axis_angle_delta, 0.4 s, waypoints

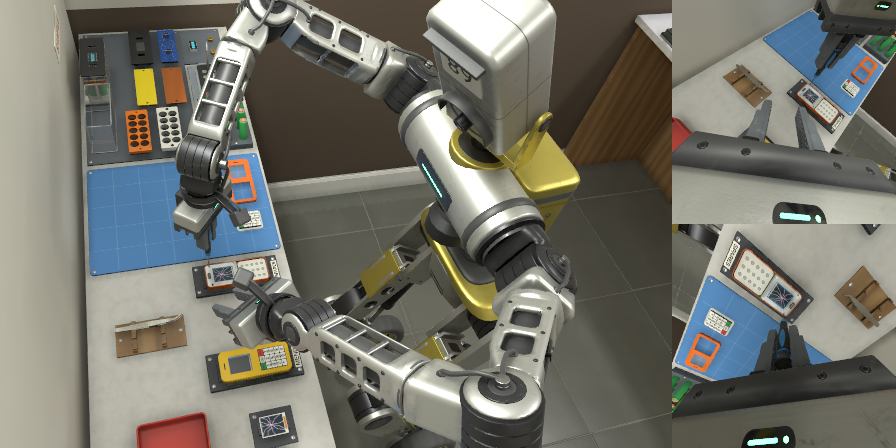R 465 -117 108, 0 0 -100, 70 72 0, 16. L 461 43 139, 37 -67 -64, -88 -48 0, 34. Base. Camera 572 534 1006, -30 -54 -78, -93 34 12

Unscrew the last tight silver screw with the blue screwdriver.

right position: 0.1 0.1 -0.3; rotation: 0.00 0.00 1.00 54.4; gripper: 0.0
left position: 0.0 0.0 0.0
base: 0.0 0.0 0.0
